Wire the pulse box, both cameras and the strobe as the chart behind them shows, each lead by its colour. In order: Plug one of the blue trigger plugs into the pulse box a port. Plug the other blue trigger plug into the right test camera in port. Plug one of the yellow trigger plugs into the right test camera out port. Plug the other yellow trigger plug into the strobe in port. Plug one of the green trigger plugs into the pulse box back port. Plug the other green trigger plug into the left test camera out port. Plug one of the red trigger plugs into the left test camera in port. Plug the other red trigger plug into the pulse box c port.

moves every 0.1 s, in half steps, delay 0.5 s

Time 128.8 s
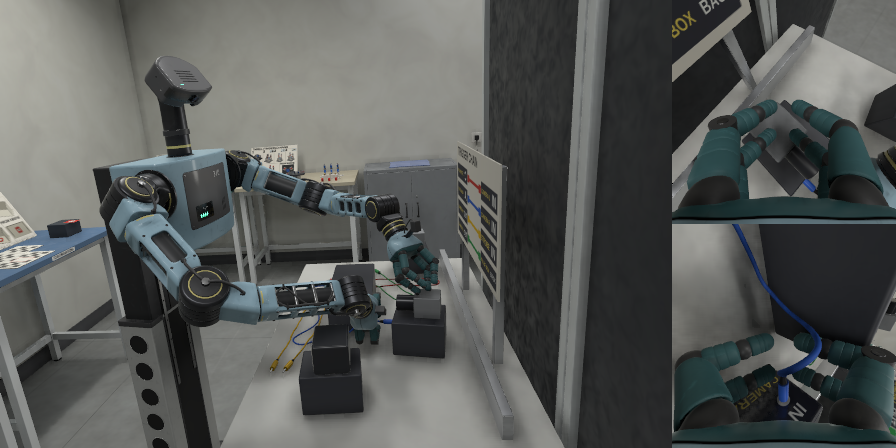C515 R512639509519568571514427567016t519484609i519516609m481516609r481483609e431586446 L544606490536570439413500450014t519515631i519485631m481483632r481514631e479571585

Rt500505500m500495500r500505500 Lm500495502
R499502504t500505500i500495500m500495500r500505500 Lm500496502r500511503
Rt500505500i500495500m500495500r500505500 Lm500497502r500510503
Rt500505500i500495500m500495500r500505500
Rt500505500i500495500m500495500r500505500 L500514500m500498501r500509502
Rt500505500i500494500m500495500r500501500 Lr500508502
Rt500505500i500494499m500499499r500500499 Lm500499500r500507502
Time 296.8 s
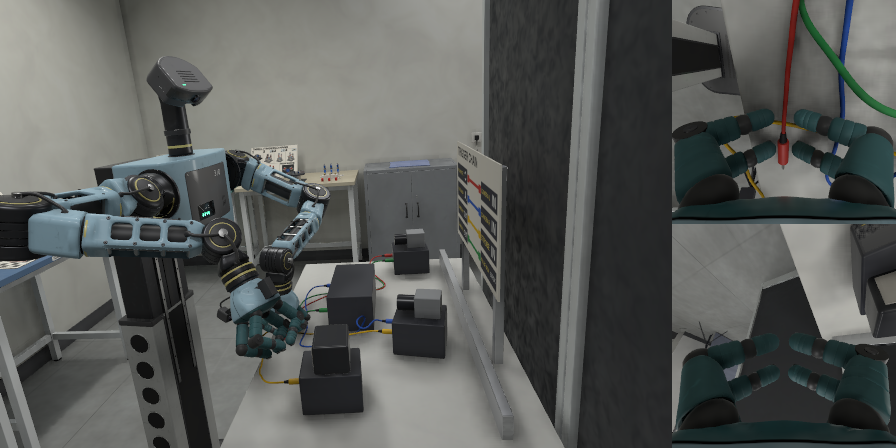C515 R472601412545582464550510586008t519488609i519512609m481512609r481488609e375538415 L456650519500600503599500488015t519516609i519484609m481485608r481516609e476574588

Lt500495500i500505500
Lt500494499i500506499
Lt500499499i500502499
L499502503t500497497i500504496m500503498r500497498
Lt500496496i500506495m500505497r500495497
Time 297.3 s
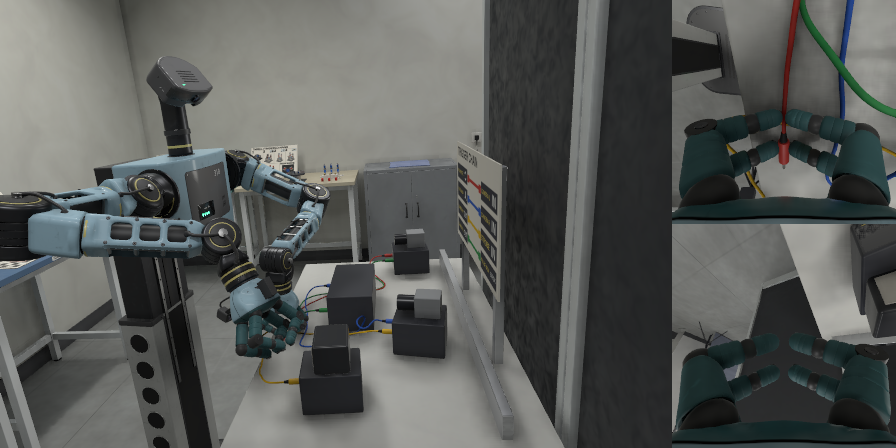C515 R472601412545582464550510586008t519488609i519512609m481512609r481488609e375538415 L455650519501600503599500488000t519508609i519491609m481487609r481513609e476574588

Lr500495498
hold
hold
hold
L499494503
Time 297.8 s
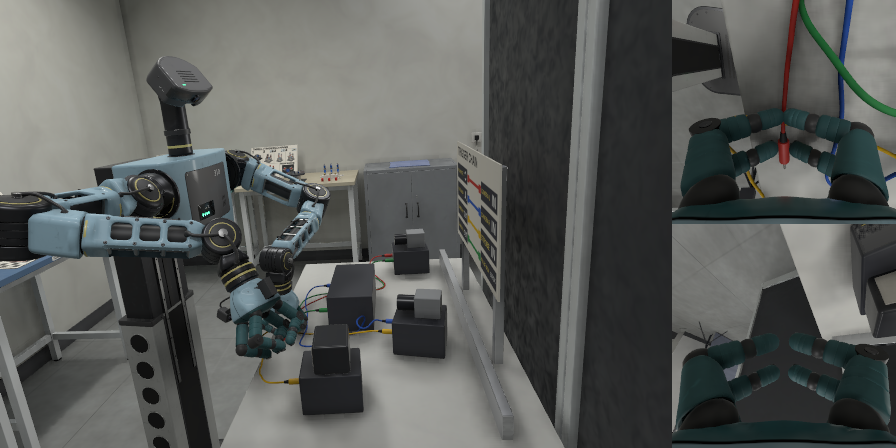C515 R472601412545582464550510586008t519488609i519512609m481512609r481488609e375538415 L456650519501600504599500488000t519506610i519492610m481487609r481513609e476574588

L499486503
L499470503
L499452504500498500500
L499432511500484500500
L500420519500468500500e516466522
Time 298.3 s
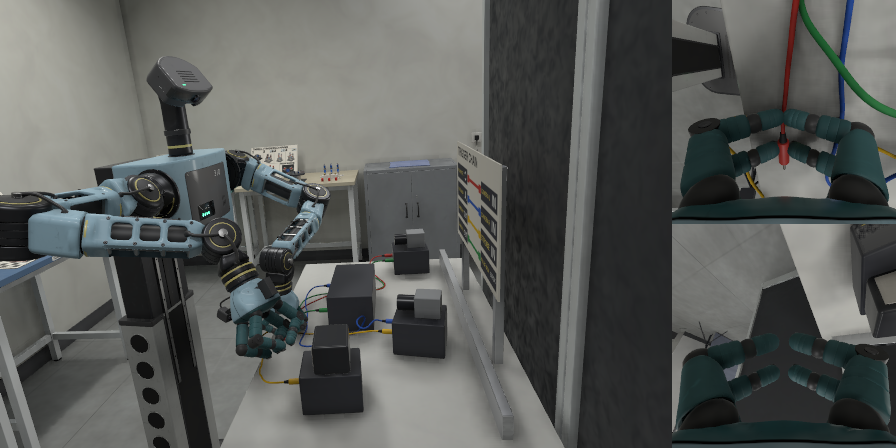C515 R472601412545582464550510586008t519488609i519512609m481512609r481488609e375538415 L456650519501600504599500488000t519506610i519492610m481488608r481511608e476574588

L499422530497446499500
L501436540496430499500
L501456548496420499500
L505472553496416499500
L508488556498414501500
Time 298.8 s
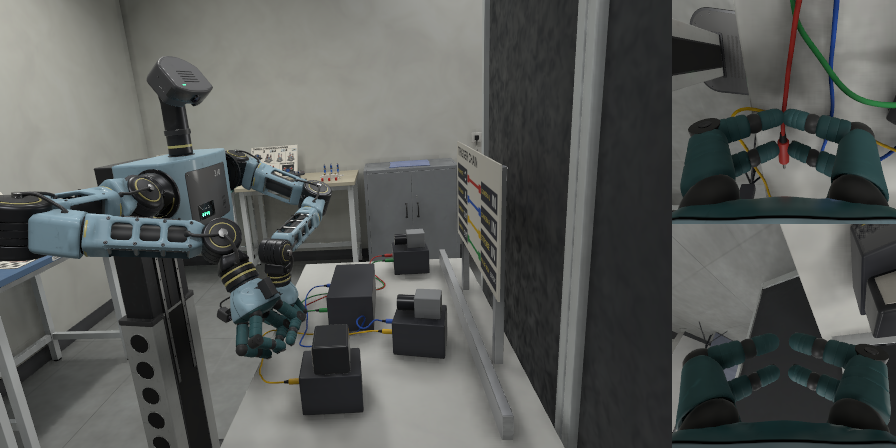C515 R472601412545582465550510586008t519488609i519512609m481512609r481488609e375538415 L456643520501600503600500490000t519506610i519492610m481488608r481511609e477571589

L510498556500414500500
L514508554500416500500
L515516552501416502500
L520522548501416502500
L525528542501416502500
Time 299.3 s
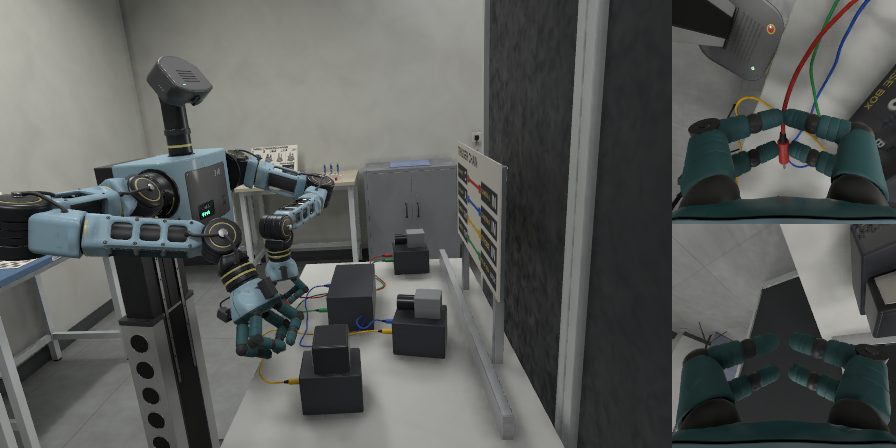C515 R472601412545582465550510586008t519488609i519512609m481512609r481488609e375538415 L456630527500600500592500538000t519506610i519492610m481488608r481511609e479568600

L528532533503424501500
L534534525503434501500
L539532514502456499500
L539526508500478500500
L527516504
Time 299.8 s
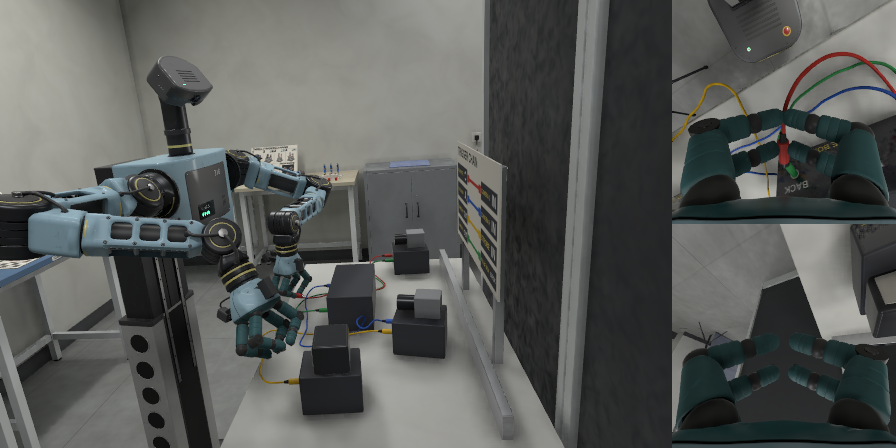C515 R472601412545582465550510586008t519488609i519512609m481512609r481488609e375538415 L460632538499600500551500586000t519506610i519492610m481488608r481511609e476571613

hold
hold
L499500503
hold
hold
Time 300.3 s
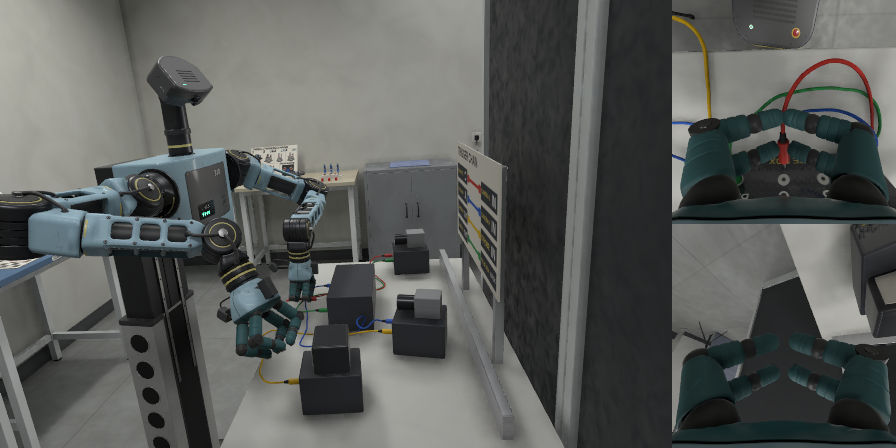C515 R472601412545582464550510586008t519488609i519512609m481512609r481488609e375538415 L467639543498600501510499599000t519506610i519492610m481488608r481511609e473574618

L508498499500504500500e507490496
L516494497499506503500
L520494497499506503500
L518496498
L517500501
L513500502
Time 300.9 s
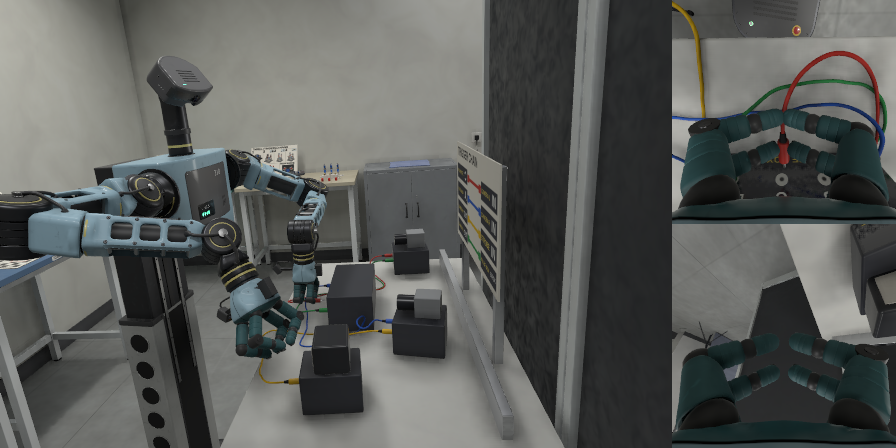C515 R472601412545582464550510586008t519488609i519512609m481512609r481488609e375538415 L469640543498600501510500599000t519506610i519492610m481488608r481511608e472574618

L509498501
hold
hold
hold
L501500502500502500500
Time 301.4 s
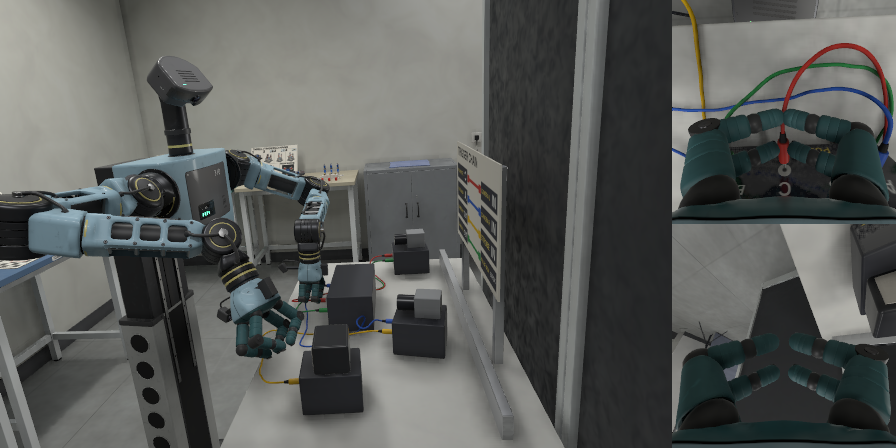C515 R472601412545582464550510586008t519488609i519512609m481512609r481488609e375538415 L473639542497600500513500599000t519506610i519492610m481488608r481511608e474573618

L503500503503502501500t500494495i500510493m500508495r500493495
L507500502t500490492i500515488m500513491r500488490
L509500501t500488490i500518484m500516488r500485487
L513500500t500488490m500515488
L517500501t500489491i500516486m500513489r500487489
L517500501t500491492i500514488m500510492r500490492
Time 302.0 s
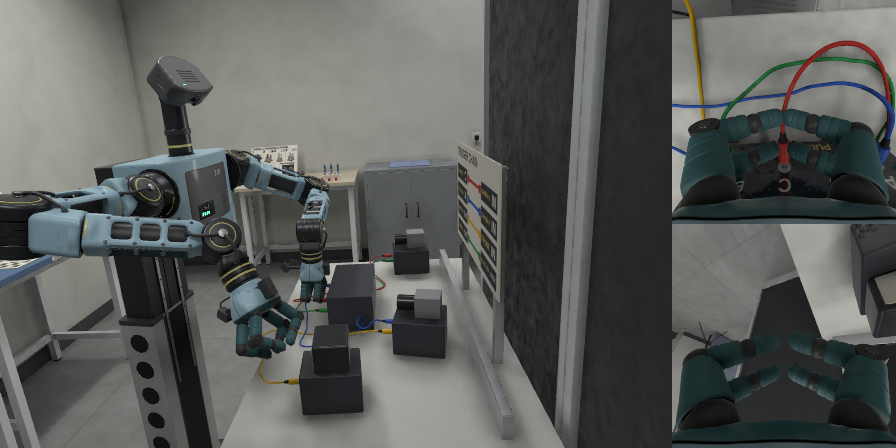C515 R472601412545582464550510586008t519488609i519512609m481512609r481488609e375538415 L474639542497600500513500599000t519506610i519492610m481488608r481511608e474572618

L515500499t500490492m500511492r500489492
L513500500i500515487m500512491r500489491
Lt500489491m500512490r500488490
L501500502i500516486
L494500502i500516485m500513489r500487489
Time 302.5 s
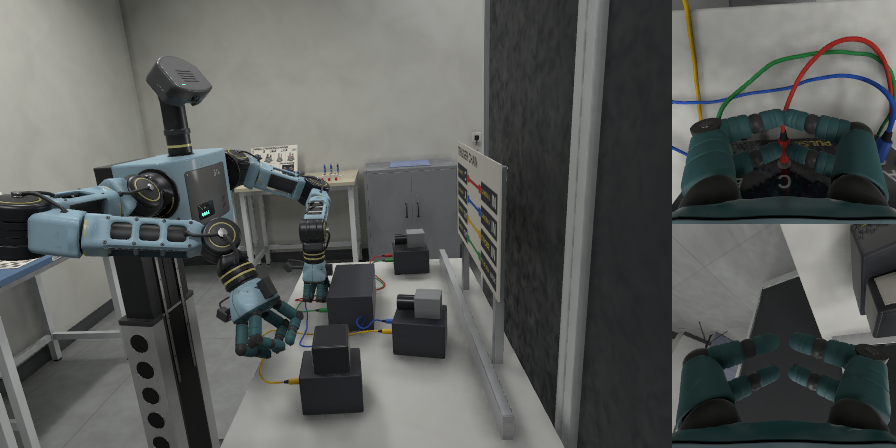C515 R472600412545582464550510586008t519488609i519512609m481512609r481488609e375538415 L476639542496600502514499599000t519505609i519494609m481491607r481509607e474572617

L492500503t500488490i500517485
Li500517484m500514488r500486489
hold
hold
hold
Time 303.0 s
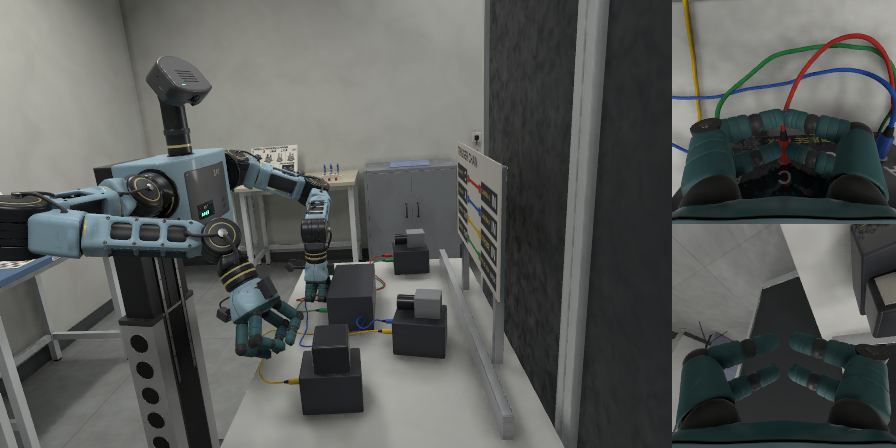C515 R472601412545582464550510586008t519488609i519512609m481512609r481488609e375538415 L477639542497600501514499599000t519505609i519494609m481491607r481509607e474572616

hold
hold
hold
hold
Lt500491492i500514487m500512491r500488491
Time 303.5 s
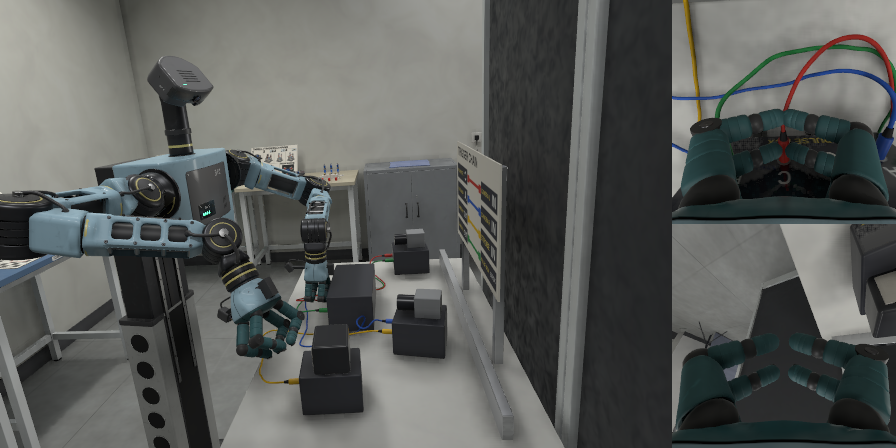C515 R473601412545582464550510586008t519488609i519512609m481512609r481488609e375538415 L477639542497600501514499599000t519505609i519494609m481491607r481509607e474572617

L496498501t500499496i500505494m500504496r500496496
Lt500508499i500494499m500496501r500504501
L497492503t500510500i500490500m500493502r500507502
L496470506t500510501i500489501m500492503r500508503
L498446511497502499500t500505501i500493501
L508424535492514488500i500498500m500498501r500502501
L521414563486528477500
L537420591483540463500
